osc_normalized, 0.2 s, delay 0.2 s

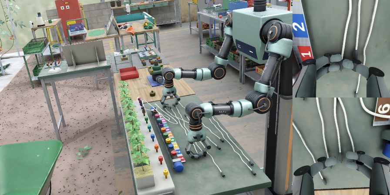R 519 -249 21, 0 -9 -100, 100 -2 0, 20, tips 0 -19 129, 12 18 131, -12 18 130. L 522 322 11, 0 9 -100, -100 2 0, 2, tips 0 11 129, 12 -7 131, -12 -10 131. Base. Camera 854 1434 843, -10 -91 -40, -98 16 -12

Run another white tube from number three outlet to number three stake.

[0.001, 0.005, -0.044, 0.001, 0.006, 0.012, 0.68, 0.000, 0.000, 0.000, 0.000, 0.000, 0.000, 0.000, 0.000, 0.000, 0.000, 0.000, 0.000, 0.000, 0.000, 0.000, 1.00, 0.000, 0.000, 0.000, 0.000, 0.000, 0.000, 0.000, 0.000, 0.000, 0.000, 0.000, 0.000]
